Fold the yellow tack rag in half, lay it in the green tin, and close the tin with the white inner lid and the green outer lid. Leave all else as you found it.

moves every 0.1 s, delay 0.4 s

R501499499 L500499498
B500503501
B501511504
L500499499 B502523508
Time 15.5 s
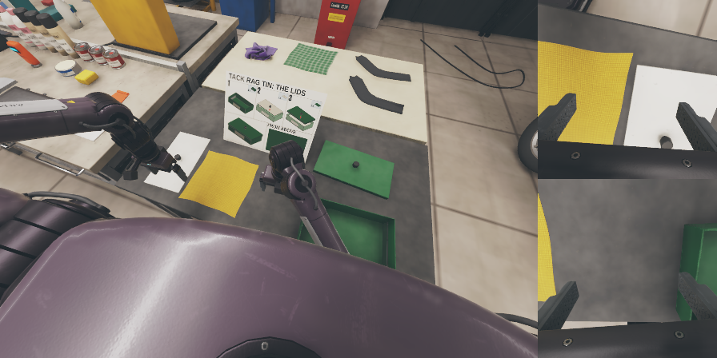C562 R511645314500600500597500474110e551622239 L410646332500600500404500526110e379535280 E515562

B504533511
B504541513
R497500500 B504546515
B504548516
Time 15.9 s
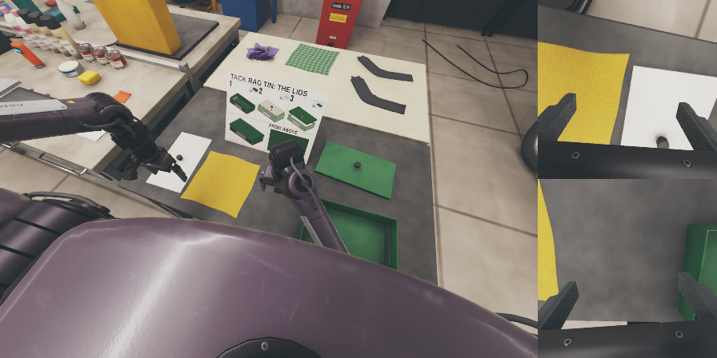C561 R511645315500600500597500474110e550622239 L409646333500600500404500526110e378535280 E515562

B505547516
B504544515
B504538513
B503530510
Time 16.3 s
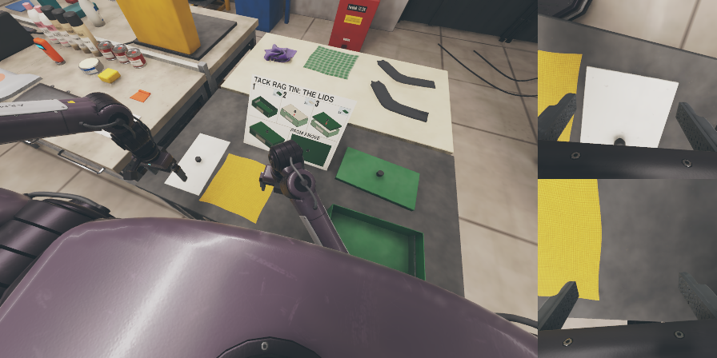C562 R511645314500600500597500474110e554621237 L410647332500600499404500526110e382535279 E515562

B502520507
B500509503
hold
hold
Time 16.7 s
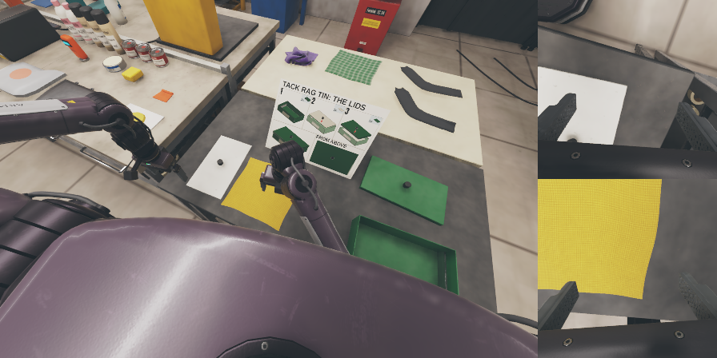C562 R512645314500600500597500474110e554622237 L411646332500600499404500526110e382535279 E515562

hold
hold
hold
hold
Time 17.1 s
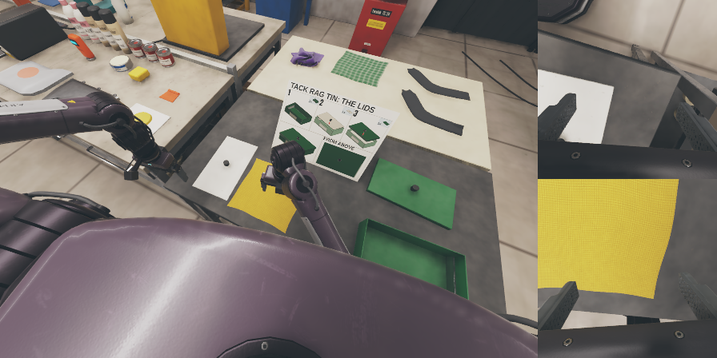C562 R512645314500600500597500474110e552622238 L411646332500600500404500526110e379535279 E515562

hold
hold
hold
hold
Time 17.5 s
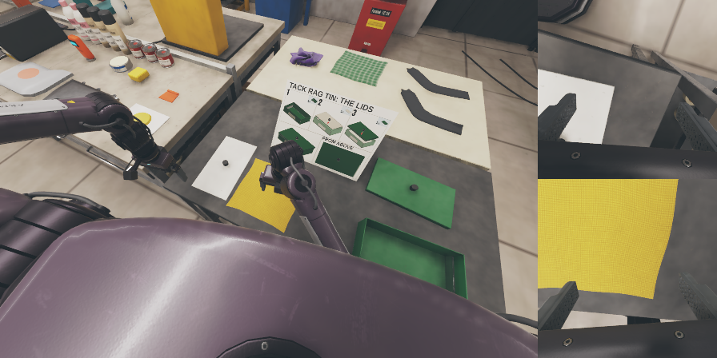C562 R511645315500600500597500474110e551621239 L410646332500600499404500526110e379535279 E515562

L501501496500501500500
L504504490499504500500e498509498
L509509482498508500500e495517494
L516514474498513500500e496524495
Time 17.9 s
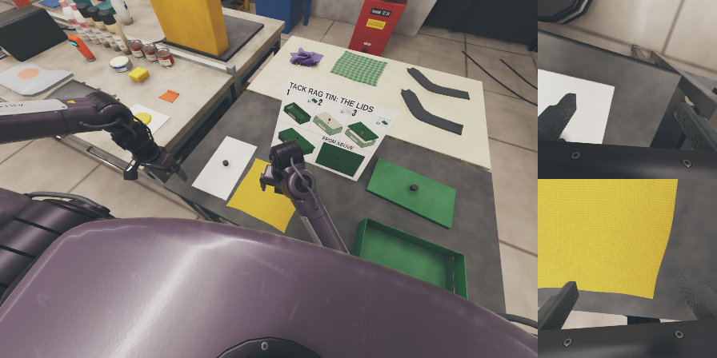C562 R511645314500600500597500474110e551622239 L410646332500600500404500526110e378535280 E515562

L525516469497519500500e496530496
L534516466497525500500
Re499500501 L542515466498529499500e500542499
L547511470499532498500e504542503
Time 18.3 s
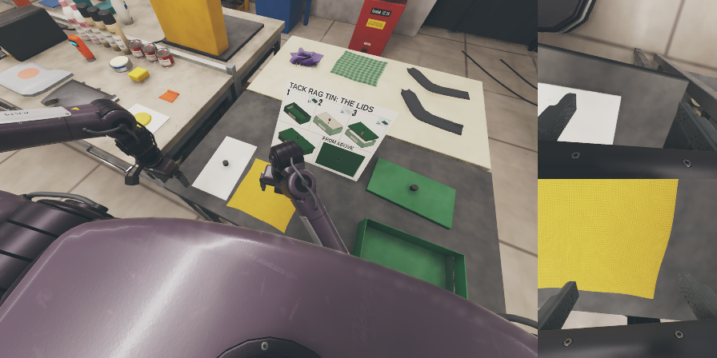C562 R511645314500600500597500474110e551622239 L413650327500600497406501535110e378538278 E515562

L548505476501534498500e508539508
L544501480503533499500e511532512
L538498485504529499500e511524513
L529496490503522499500e509518511
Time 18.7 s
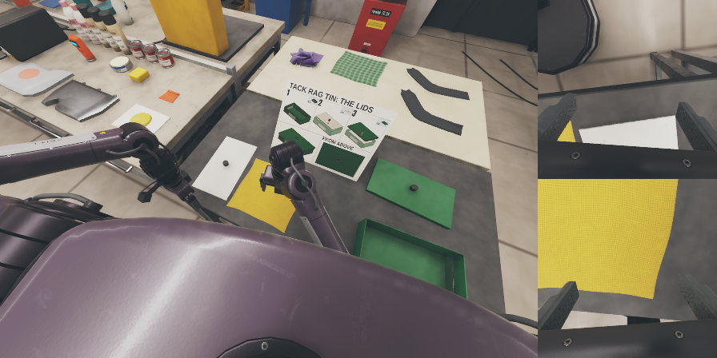C562 R511645315500600500597500474110e551621239 L429657313499600494427504569110e377553277 E515562

L518497494502514499500e506511507
L508498497501506499500
hold
hold
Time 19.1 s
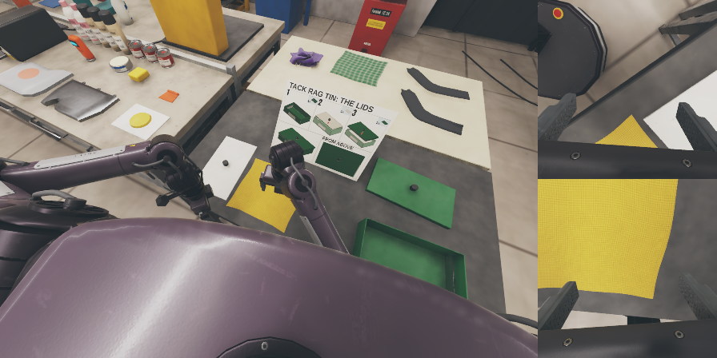C562 R511645315500600500597500474110e551622239 L447657306500600499467501594110e380567281 E515562

hold
hold
hold
hold
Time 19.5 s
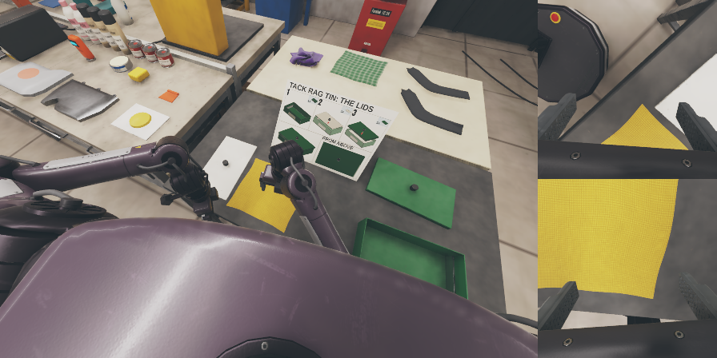C562 R511645315500600500597500474110e551621239 L450656305500600500475500597110e382569283 E515562

L501499498
hold
L501499498
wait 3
R501498503503499499500
R502496512508496497500
R503493522514492495500
R502488530520488493500e522496514
R498484535525483492500e528493517
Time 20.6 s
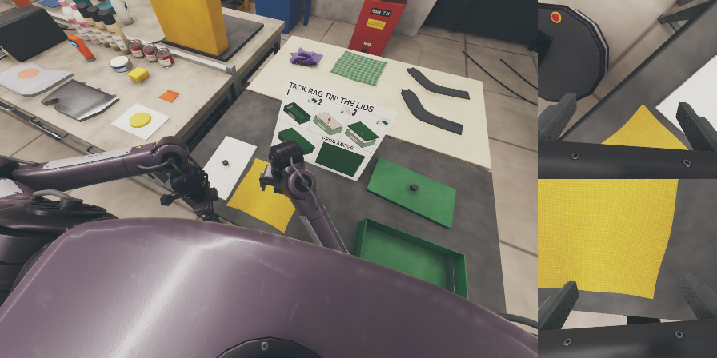C562 R511645315500600500597500474110e551621239 L450656304500600500475500597110e382569283 E515562

R492483535528478492500e536490521
R487484529527473493500e542486523
R484489518523469494500e545481523
R484499504517465494500e547476523
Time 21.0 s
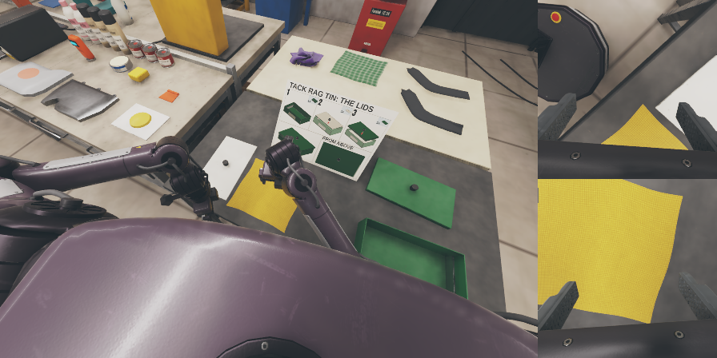C562 R512642324507598520599496485110e558621243 L450656304500600500475500597110e382569283 E515562

R490514488509464493500e548471520
R503527473501465492500e548467516
R521537460492469491500e545464511
R541542451484474489500e541463507
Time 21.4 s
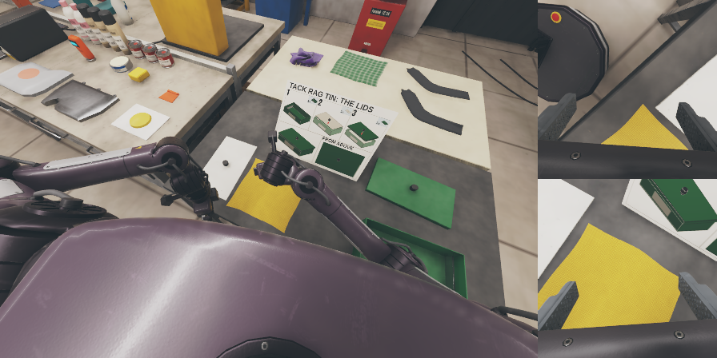C562 R507636337501581558596484521110e576614253 L450657304500600500475500597110e382569283 E515562

R557540445479481488500e537462503
R567533443476487487500e532464499
R569523446476493487500e526467498
R564514451478497488500e520472497
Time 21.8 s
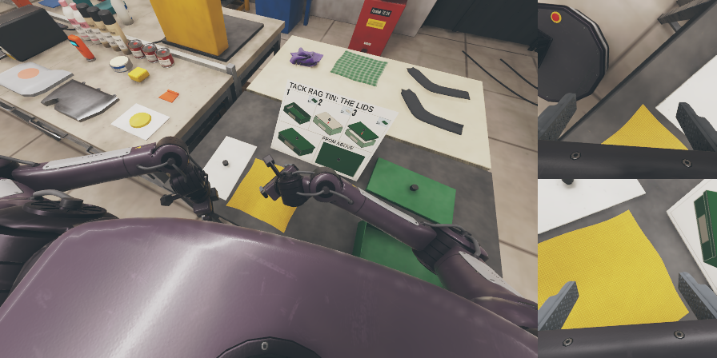C562 R508647327480581556571472565110e597600260 L450656304500600500475500597110e382569283 E515562

R554506459481500490500e515478496
R540501469486501492500e510484497
R524500481491501495500e505491500
R510500491
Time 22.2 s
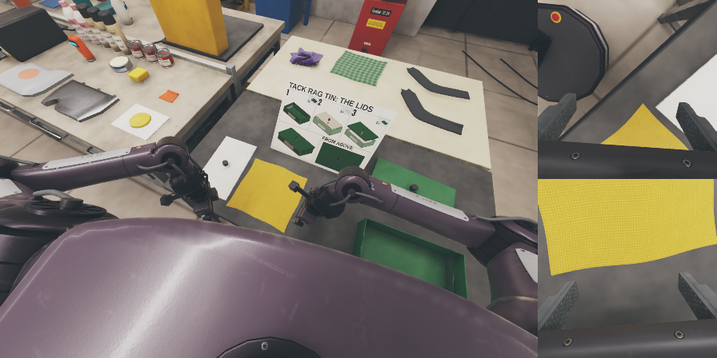C562 R534661303488597522551487585110e611584259 L449656304500600500475500597110e381569283 E515562

hold
hold
hold
hold
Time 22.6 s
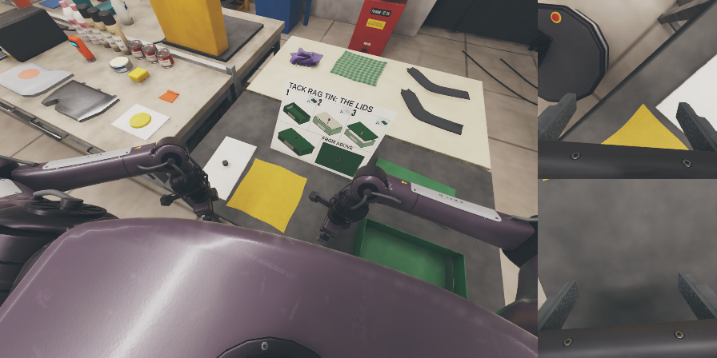C562 R552663289499600501551500586110e617577257 L449656304500600500475500597110e381569283 E515562

hold
R500499498
hold
hold
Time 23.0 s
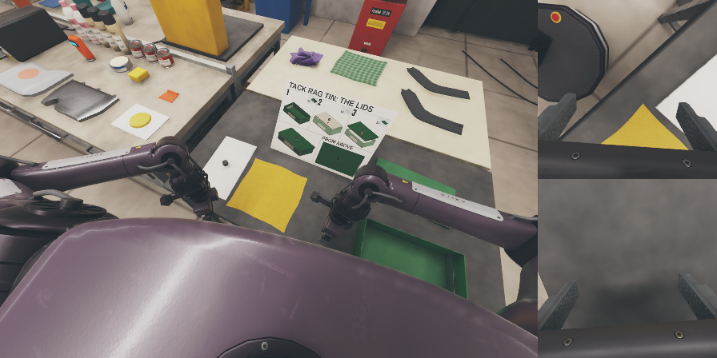C562 R553663289500600500551500586110e617576257 L449656304500600500475500597110e381569283 E515562

R491487501500500500460e495491515 L505488502500503500460e505501507
R479476502500500500460e489481530 L511479505500506500460e508501515
R465482504500499500460e477480543 L515487508500511500460e512503521
R455494505500498500500e464483550 L516500510500516501500e515506523
R450500506500497500460e455483550 L517507511500519501460e516509522
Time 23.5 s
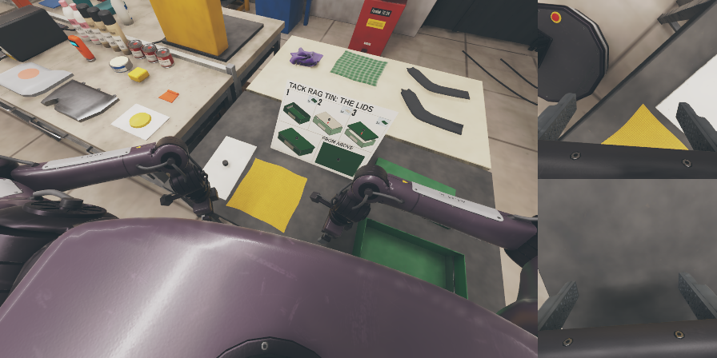C562 R552662289500600500551500586110e617576257 L449656304500600500475500597110e381569283 E515562

R450503505500497500460e450482545 L516509509500519500461e516508519
R450506504500498500469e446482539 L516510507500518500500e515504519
R453509504500498500500e447489530 L516510507501518500500e515501519
R462516504500498500500e458503517 L516511508501519500500e515499519
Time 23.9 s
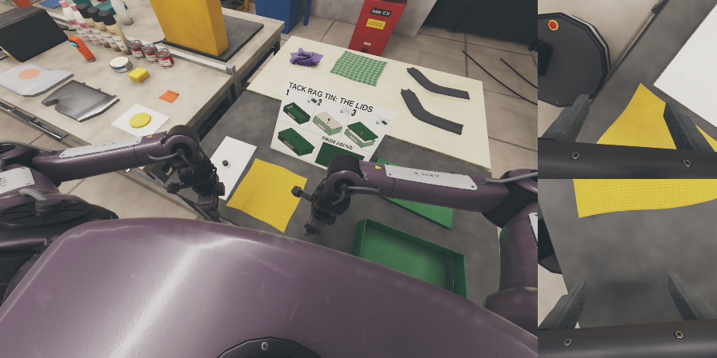C562 R536656291500600500549500587080e607569274 L456652309500600500495500600074e386570291 E515562

R473520502500498501500 L515513507500518500500e515499517
R487514500 L512517505500516500500e513500513
R497504499 L508520503500513500500e509503508
L504512501500507500500
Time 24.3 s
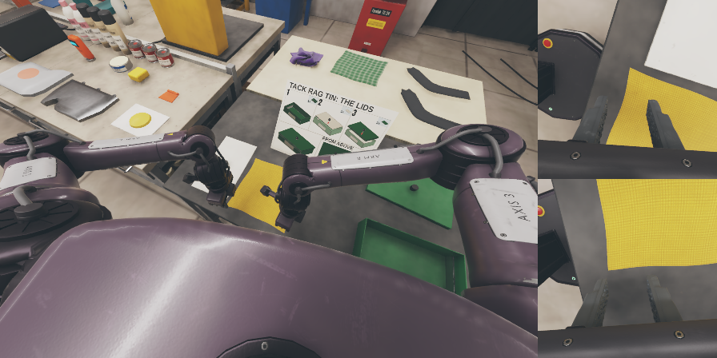C562 R515660294501600500546500589042e584562292 L463657312500600500524500597043e393572299 E515562

R500499499501500500500 L501503499
hold
hold
hold
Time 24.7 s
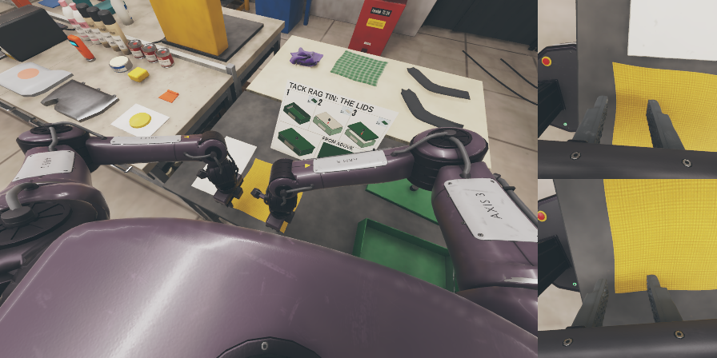C562 R509665294500600499545500589042e576566294 L467665315499600500545501590043e399572304 E515562

hold
R502499499
hold
hold
R501500499
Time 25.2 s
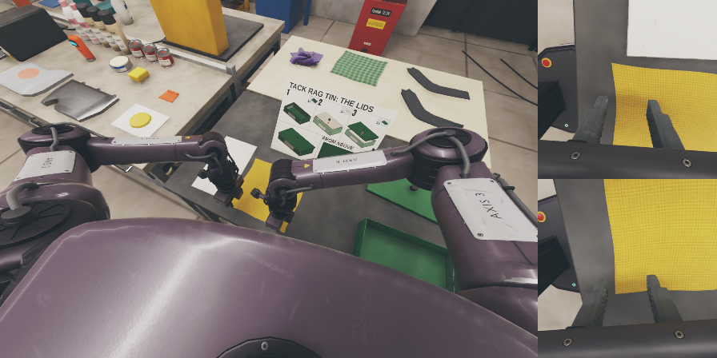C562 R510665295500600500545500589042e576566294 L467665315500600500545500589043e399573305 E515562

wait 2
R501512499 L501512500501500500500
R501524499 L501524501
R500523499 L501523500
R500516500500499501500 L501516499
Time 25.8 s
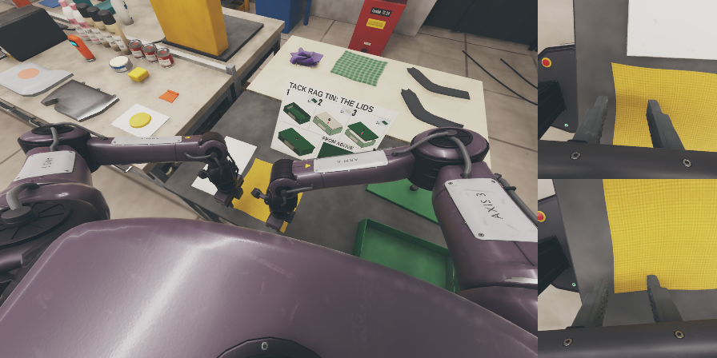C562 R510665295500600500545500589042e577566294 L467665315500600500545500589043e399573305 E515562

R501511499 L501511499
R501507498500500500500 L500507498
R501503498 L500503499
R500502499 L500501499
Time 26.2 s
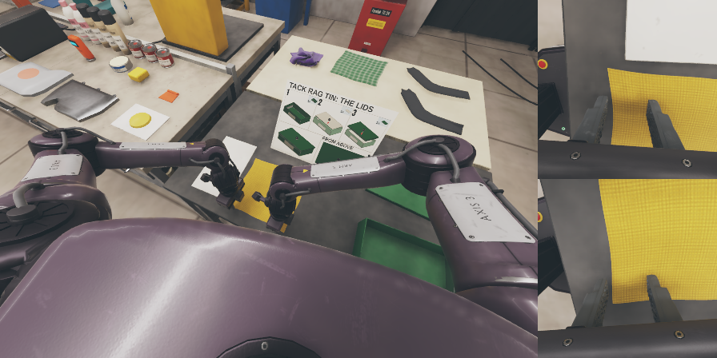C562 R510673295500600500545500589042e575570293 L468673315500600500545500589043e400576304 E515562

L500501499500499500497
L500501499500499500496
L500501499500500500509
hold
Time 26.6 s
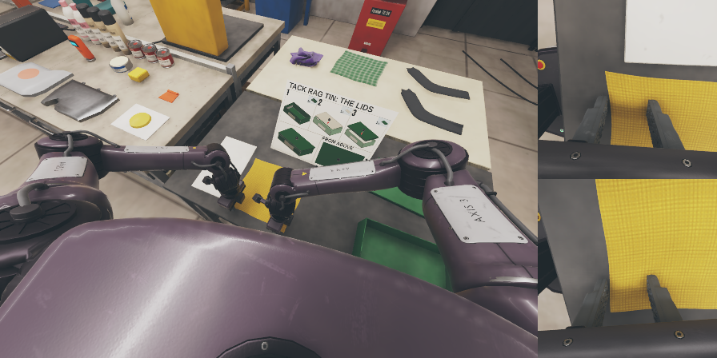C562 R510676295500600500544500590042e575572292 L468676316500600501545500589043e401577304 E515562

hold
hold
hold
hold
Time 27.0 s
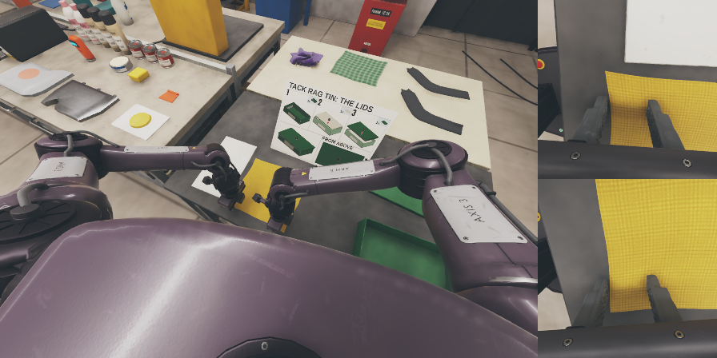C562 R510676295500600500544500590042e575572293 L468676316500600501544499590043e400577304 E515562

R500502499500500501490 L500501500500500500490
R500502499500500501490 L500502500500500500490
R500502499500500500490 L500502499500500500490
L500502498499500500490
R500502498500500500490 L499502497499500501490
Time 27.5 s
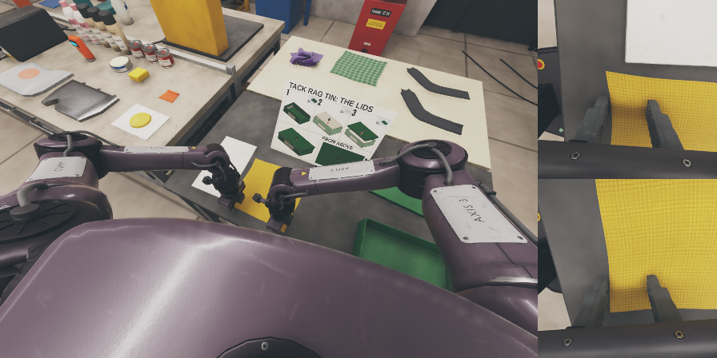C561 R510676295500600500544500590042e575572293 L468676316500600501545499590041e400577304 E515562

R500502498500500500490 L499502496499500501490
R500502498500500501490 L499502496499500501490
L498502496499500501492
R501502498500500500490 L498502496499500500493
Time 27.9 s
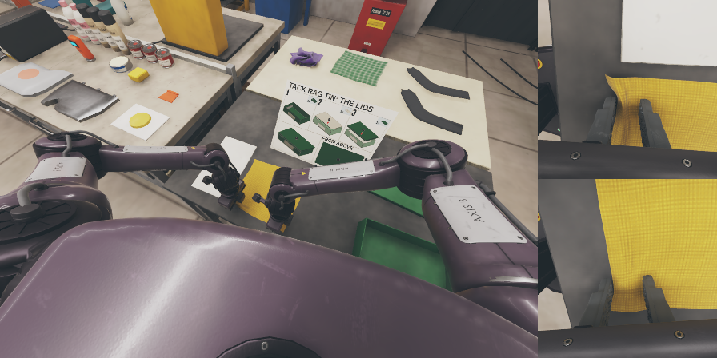C562 R510676295500600500544500590033e575572292 L468676316501600501544498590023e400577304 E515562

R501502498500500500490
R501502499500500500492
R501502499500500500493
hold
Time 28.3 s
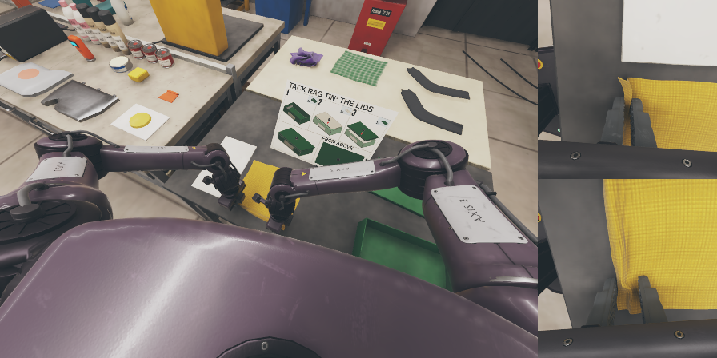C562 R510676295500600500544500590017e575572292 L468676316500600501544499590005e400577304 E515562

R501502499
R501499499 L499500498
R502492500 L500492499
R503485502500500500495 L501484502500500501495
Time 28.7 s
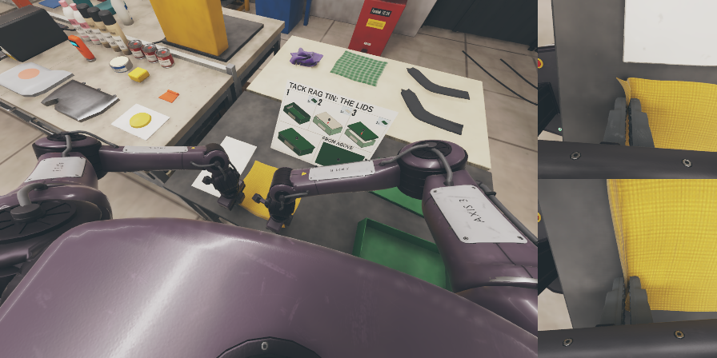C562 R510676295500600500544500590005e575572293 L468676316501600501544499590004e400577304 E515562

R504481505e505486503 L504480505
R506479510e506484503 L506479509
R510472517e510480502 L510472518e509488513
R514468526e513477501 L514467526e514479521
R518471533e513477500 L518470533e520474526
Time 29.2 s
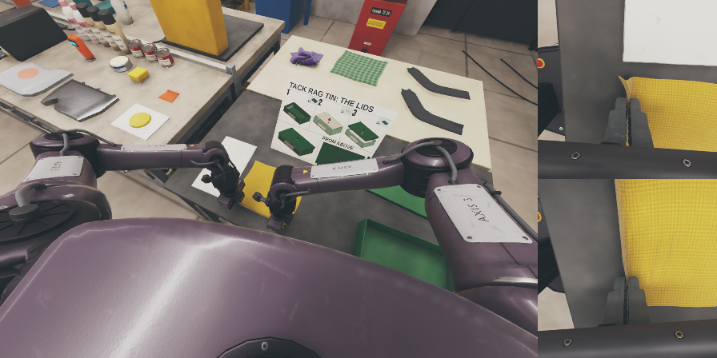C562 R510673295500600500544500590002e576570292 L468673316500600501544499590003e400576304 E515562

R519479538 L520478538e527474527
R521491541 L521490541e530479524
R521504541 L521504542e531491519
R519518538 L519517539
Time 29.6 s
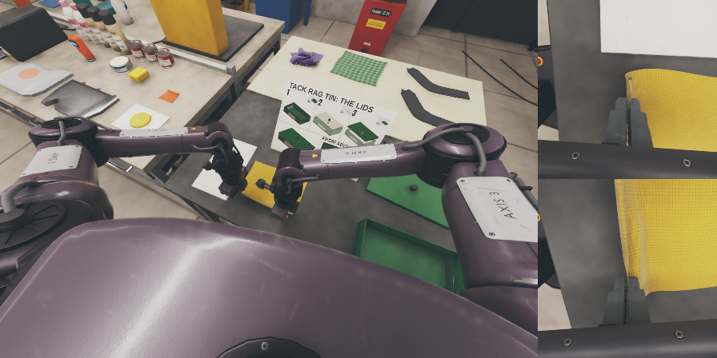C562 R514661304500600500544500590002e581561293 L472661324500600501544499590002e404571310 E515562

R517527534 L517525535
R516530530 L515529531
R514527526 L514528526
R510521518 L510521518
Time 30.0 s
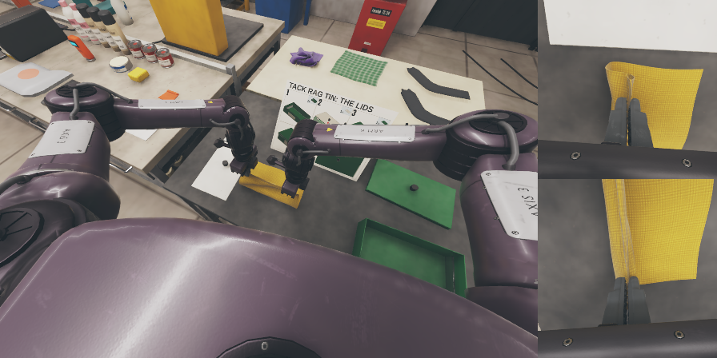C562 R523657321500600499544501590002e583556293 L481657342500600500544500590002e416562320 E515562

R506514510 L505514509
R503506503 L502506502
hold
hold
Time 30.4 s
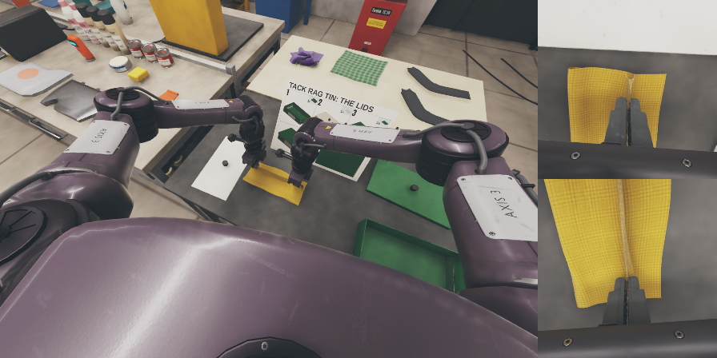C562 R530669335500600499544501590002e578562293 L488669356500600500544500590002e430568323 E515562

hold
hold
hold
R500500498500500500529 L500499499500500500529
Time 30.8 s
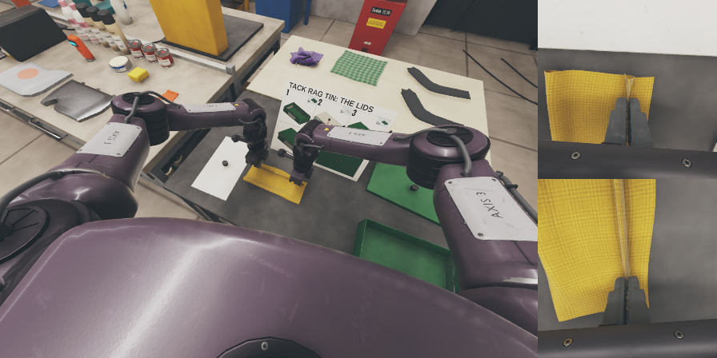C562 R531673338500600500544500590002e576565293 L489673359500600501544499590002e434570323 E515562

hold
hold
hold
hold
hold
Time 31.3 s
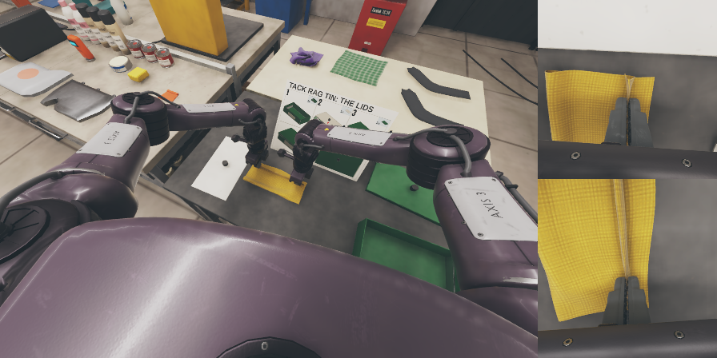C562 R531673338500600500544500590002e576565293 L489673359500600501544499590002e433570323 E515562

R501496499 L500497499
R501488499 L500489498
R499481497 L500481496
R496476490 L497476490
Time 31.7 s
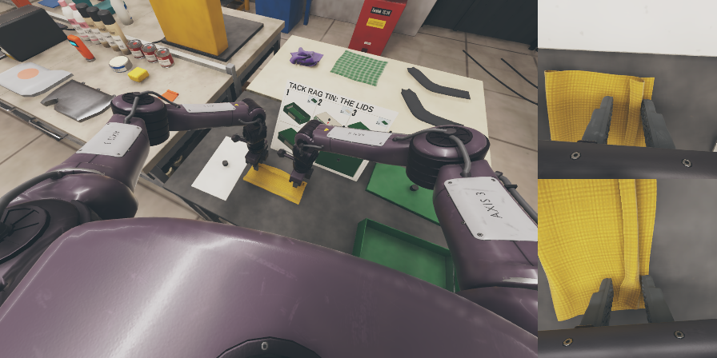C562 R531673338500600500544500590031e576565293 L489673359500600501544499590031e433570323 E515562

R493476482e508486500 L492476483
R489483473e506490500 L488482474
R485492468 L485492468
R485504468 L485504467
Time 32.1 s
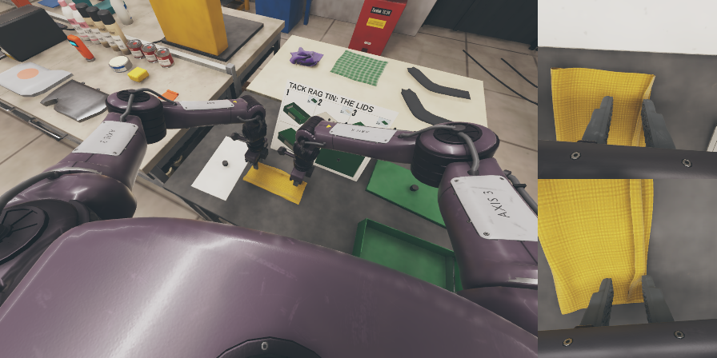C562 R531669338500600500544500590031e578562293 L489669359500600501544499590031e432568323 E515562

R487511472 L488511472
R493508484 L494508484
R499502495 L499502495
hold
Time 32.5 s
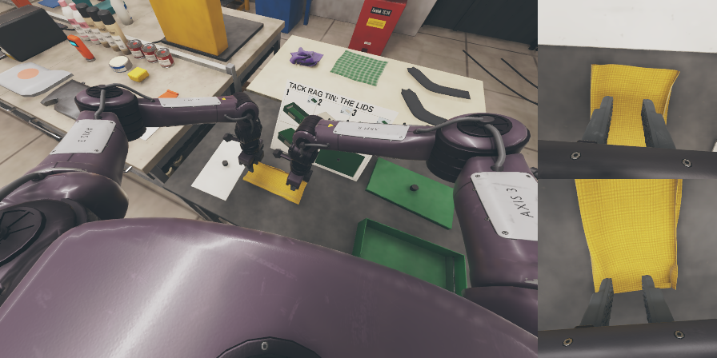C562 R526662328500600500544500590031e582558293 L484661349500600501544499590031e421565321 E515562

hold
R505512497 L502513498499500500500
R508524495 L503525497
R507524496 L502524497
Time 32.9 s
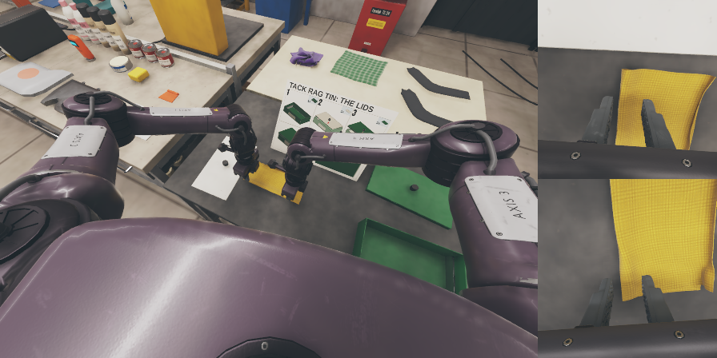C562 R523665321500600500544500590031e582561293 L481665342500600501544499590031e417566319 E515562

R503516498 L501516499
R500510499 L501510499
R500507498 L500507499
L500503499
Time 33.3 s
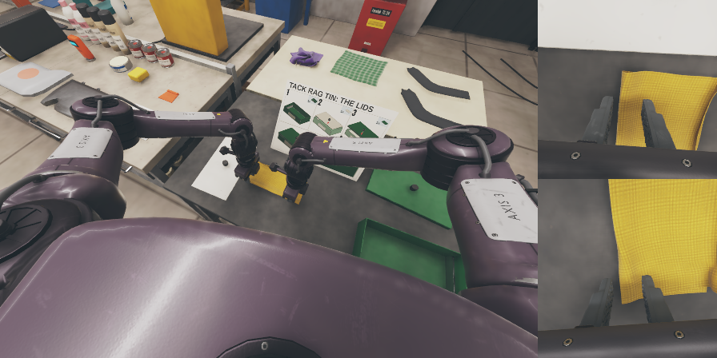C562 R524670320500600500544500590031e582564292 L481670341500600500544500590031e419569319 E515562

R501502499
hold
hold
R501502499500500501469 L500501499499500501469
